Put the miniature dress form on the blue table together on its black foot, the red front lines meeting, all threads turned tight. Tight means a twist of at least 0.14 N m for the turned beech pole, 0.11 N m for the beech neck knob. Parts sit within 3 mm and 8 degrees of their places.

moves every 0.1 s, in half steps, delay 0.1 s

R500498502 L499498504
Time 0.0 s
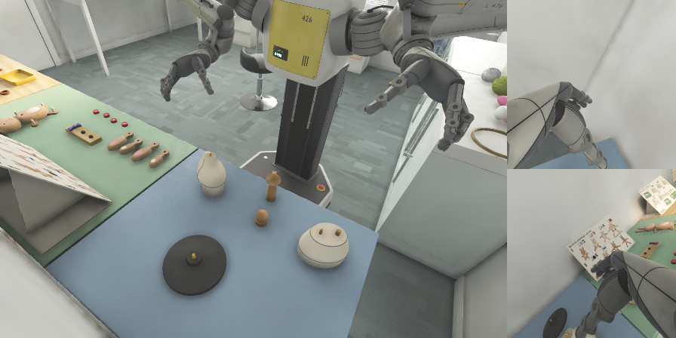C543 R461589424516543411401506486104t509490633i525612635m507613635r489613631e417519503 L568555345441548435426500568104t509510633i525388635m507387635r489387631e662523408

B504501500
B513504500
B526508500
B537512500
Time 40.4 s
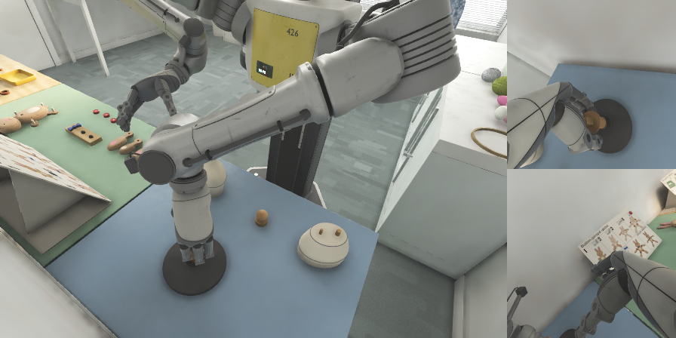C543 R445589386515543411401507486104t509490633i525612635m507613635r489613631e402519464 L475624329479594526443467575044t514480634i525420635m506419635r489419632e547526338

L503498505500390498500
L503500505502390499500
L503500505502390500500
L501498504502388500500e484522500
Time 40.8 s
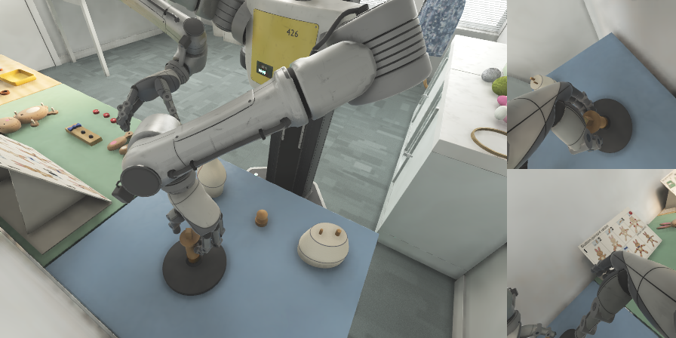C543 R445589386515543411401507486104t509490633i525612635m507613635r489613631e402519464 L475624329467594506408467519044t514480634i525420635m506419635r489419632e542530339

L501500504502388499500
L501500504502390499500
L501498504502392500500
L500498502502390500500e512514493
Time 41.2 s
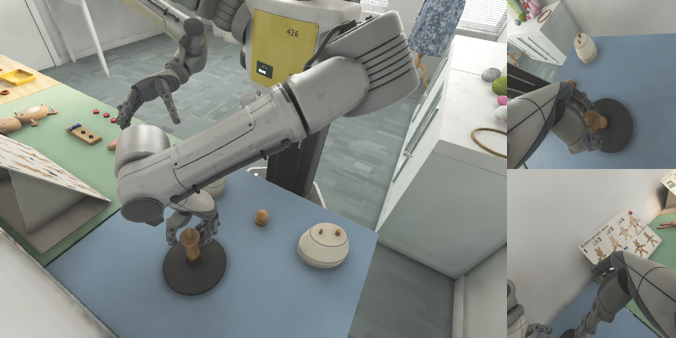C543 R445589386515543411401507486104t509490633i525612635m507613635r489613631e402519464 L475624329474594481424467444044t514480634i525420635m506419635r489419632e542534338

L500498502502390500500
L500498502500390502500
L500498502500390502500
L500498502501392502500
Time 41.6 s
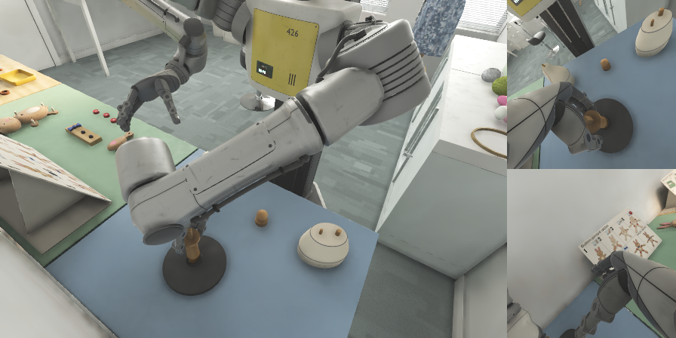C543 R445589386515543411401507486104t509490633i525612635m507613635r489613631e402519464 L475624328497594467490467406044t514480634i525420635m506419635r489419632e547534336

L500498502501390502500e528486494
L500498500501392502500
L500496500501428502500
L501496502501472502500
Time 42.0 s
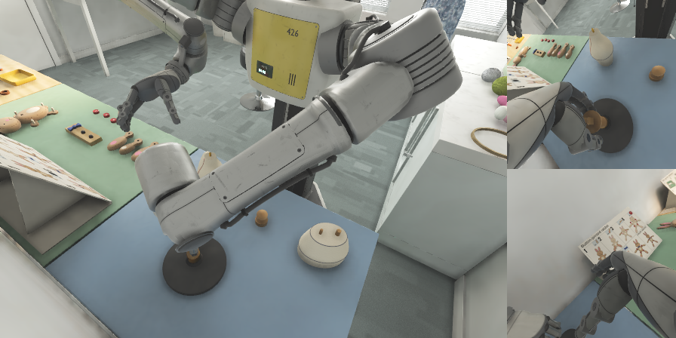C543 R445589386515543411401507486104t509490633i525612635m507613635r489613631e402519464 L476624328521594475559467426044t514480634i525420635m506419635r489419632e553529336

hold
hold
Lt500498500i500501500r500502500
L502498500500504500500t501495500i500505500m500504500r500505500
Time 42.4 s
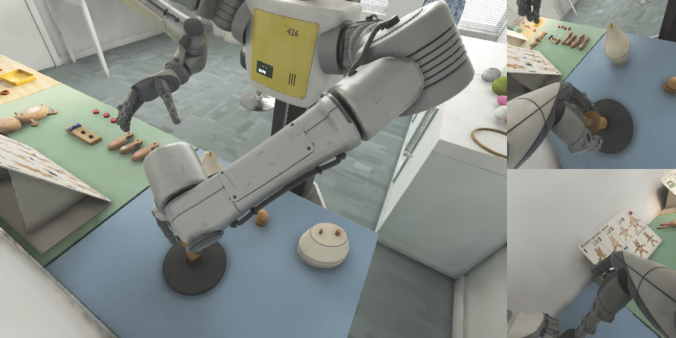C543 R445589386515543411401507486104t509490633i525612635m507613635r489613631e402519464 L476624328521595476564468430044t514480634i525420635m506419635r489419632e553529335

Lt501492500i500508500m500507500r500509500
L500498502498506500500t502490500i500510500m500510500r500510500
L500498502498510500500t502490500i500505500m500511500r500506499
L501498502500520500500t500502500i499500500m500504500r500506499
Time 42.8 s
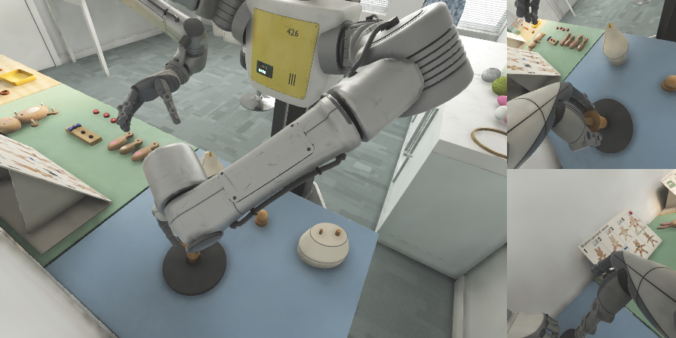C543 R445589386515543411401507486104t509490633i525612635m507613635r489613631e402519464 L476624328521595475561468427029t515473634i525427636m506427635r489429632e553529336

L503498503500556500500t500497499i499504499m500499500
L504500501500594500500t501490497i499508498m500500499
L504500501500612500500t501485496i499510497m500502498e461522507
L503498503498614500500t501485496i499511497m500504498
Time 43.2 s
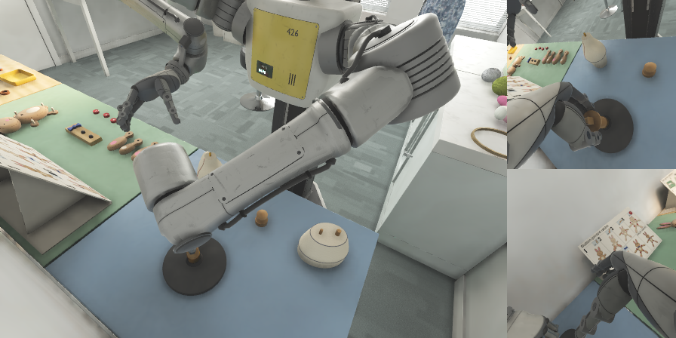C543 R445589386515543411401507486104t509490633i525612635m507613635r489613631e402519464 L476624328505595469518468407028t515472634i525427636m506428635r489433631e549533336

L503498503498614500500t501484496i499511497m500505498
L504498501499614498500t501484496i499512497
L504498501497616497500t501484496
L502498499496614499500t501484496
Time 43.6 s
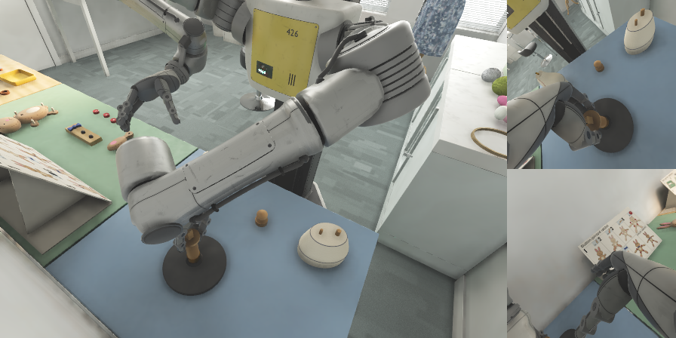C543 R445589386515543411401507486104t509490633i525612635m507613635r489613631e402519464 L475624328479595475442467426027t515471634i525428635m506428635r489433631e543534338

L502498499498614500500t501483496e481488510
L502498499498614500500t501484496
L502498499498614500500t501484496
L500498498498614500500t501484496
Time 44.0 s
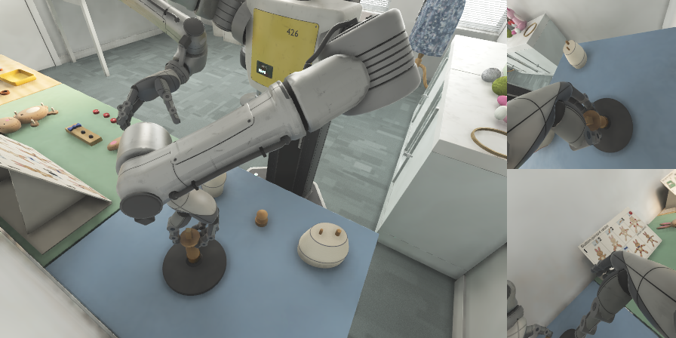C543 R445589386515543411401507486104t509490633i525612635m507613635r489613631e402519464 L475624329467594499406467496027t515471634i526428635m506428635r489433631e542531339

L500498498498614500500t501484496e510484500
L500498498498614501500t501484496
L500498498498614501500t501484496
L500498500498614500500t501483496i498510498m501504499e531492493
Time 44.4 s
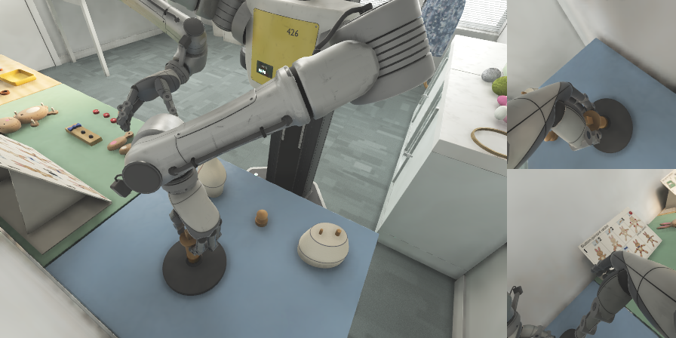C543 R445589386515543411401507486104t509490633i525612635m507613635r489613631e402519464 L475624330478594524436467569027t515471634i526429635m505428635r489433631e547527338

L500498500500612500500t501483496
L500498500500614502500t501483495
L500498502500614502500t500483495e541514485
L500498502500614502500t501483495
